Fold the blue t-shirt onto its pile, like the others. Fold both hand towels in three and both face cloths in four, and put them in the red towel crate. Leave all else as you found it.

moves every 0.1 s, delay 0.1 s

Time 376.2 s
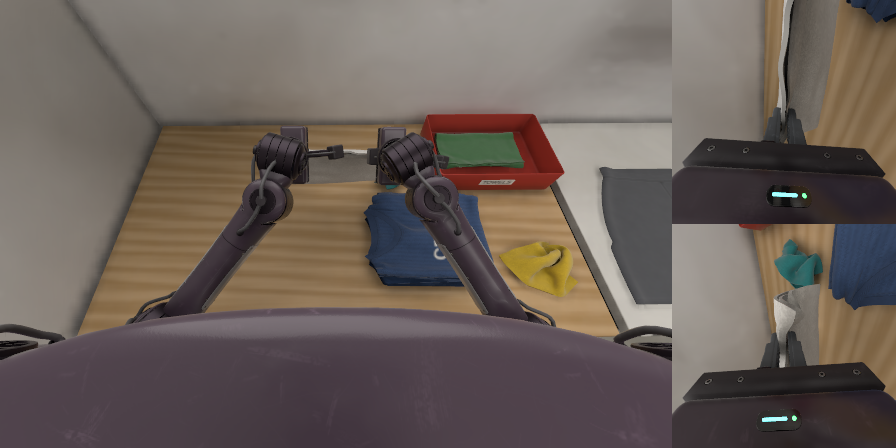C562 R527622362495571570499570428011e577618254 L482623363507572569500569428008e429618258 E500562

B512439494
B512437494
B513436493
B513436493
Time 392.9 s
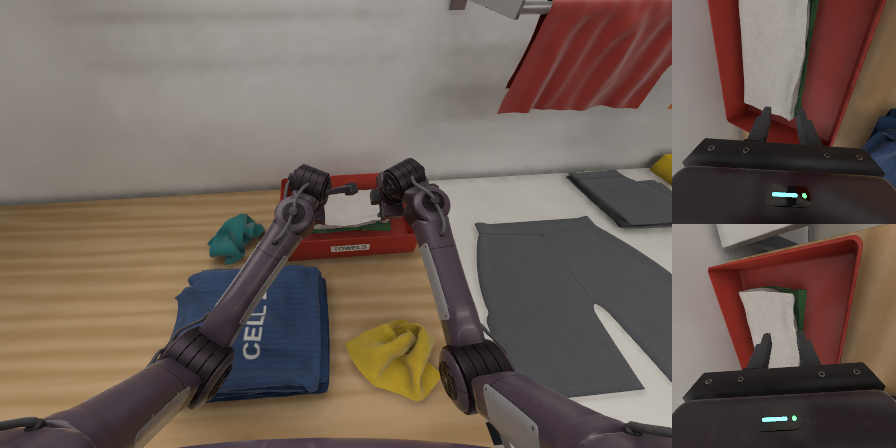C548 R532630382494585552508553415036e555616272 L487630378497585553507553415036e444614276 E500548

R500490498506499501500 L500490498506500500500
R500495499503500501500 L500495499503500500500
hold
hold
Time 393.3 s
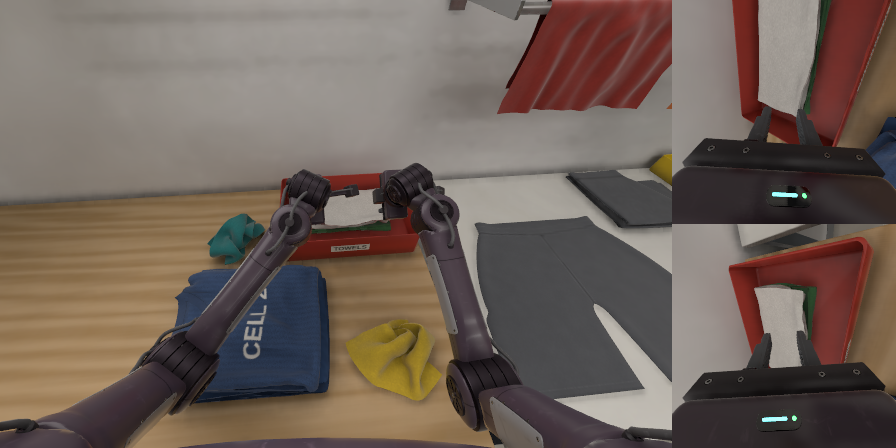C548 R532626382492579561507562422036e557618268 L487626378498579561507562421036e439614275 E500548

hold
B497498499
B488491498
B475482495
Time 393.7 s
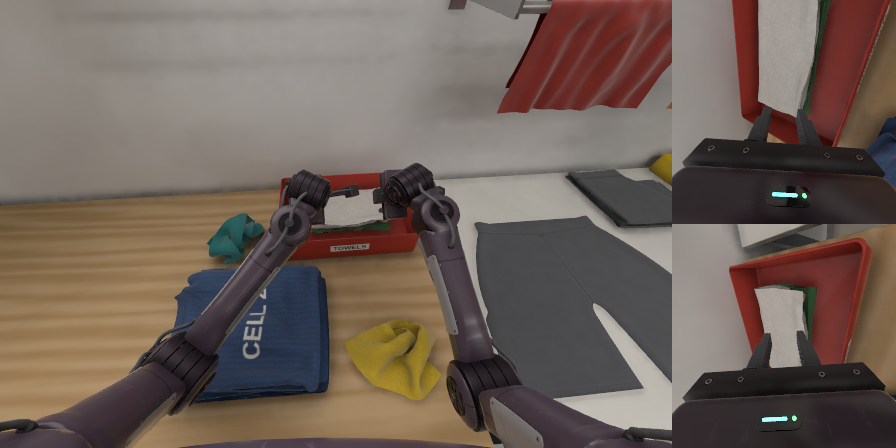C548 R532626381492579561507561421036e557618268 L487626377498579561507561421036e439614274 E500548

B464475493
B458471491
B456469491
B460471492
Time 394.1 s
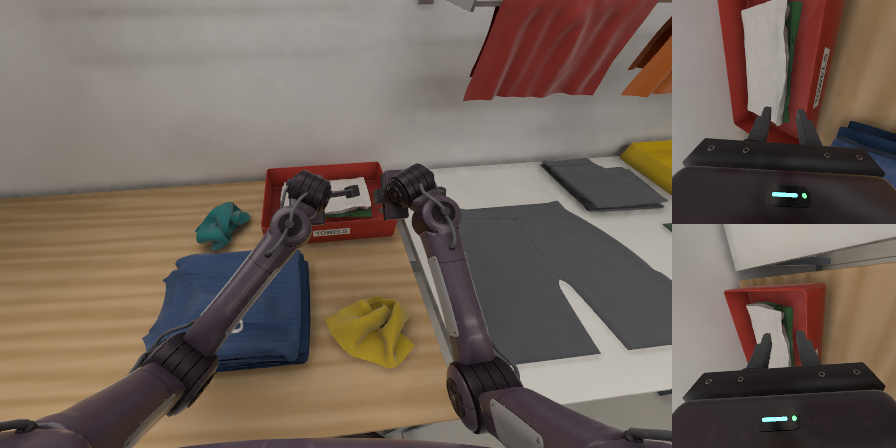C548 R532625381491579561507562422036e555618270 L487625377498579562507562422036e437615277 E500548

B467477494
B479486496
B492494498
hold
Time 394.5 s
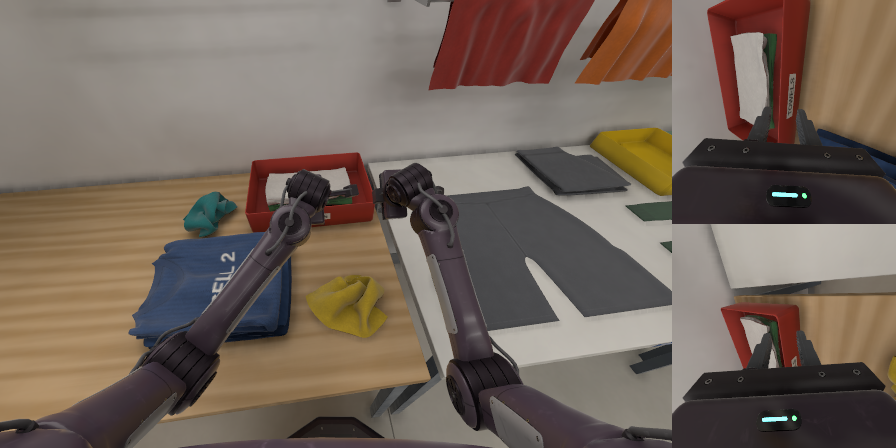C548 R531625383491579561507562422036e555618271 L486625379497579562506562422036e437615277 E500548

hold
hold
hold
hold
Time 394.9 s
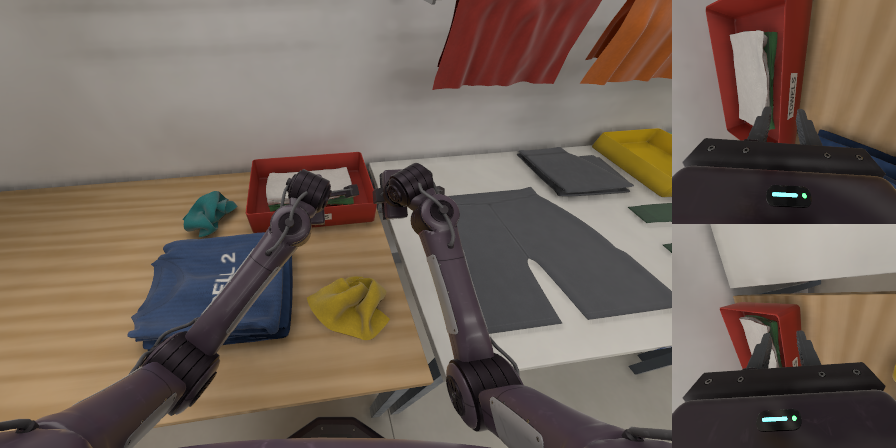C548 R532626381492579561507561421036e558618267 L487626377498579561507561421036e440614274 E500548

hold
hold
hold
hold
